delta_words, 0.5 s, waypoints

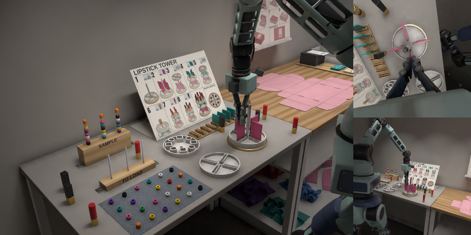R 223 557 1134, 6 100 5, 67 -1 -74, 3. Base. Camera 1408, -1 43 90, 100 3 0

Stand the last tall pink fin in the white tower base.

R left 2 down 8 near 1 tipaway 0 close 3
